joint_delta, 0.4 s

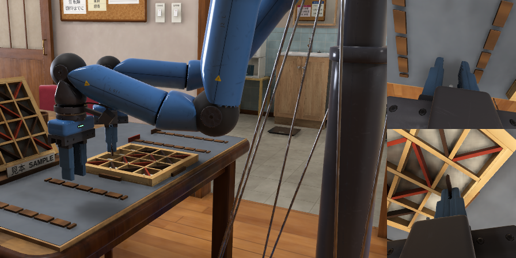R joints -30 28 67 0 -95 -103, 533 44 777, 0 -1 -100, 73 68 0, 4. L joints 17 0 109 0 -110 -16, 417 318 802, 0 0 -100, 1 -100 0, 26. Torso joints 652. Base. Camera -249 1004 1120, 46 -86 -23, -88 -47 1

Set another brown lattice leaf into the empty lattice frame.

R488510479502512489496 L501500500501500500500 B500500500
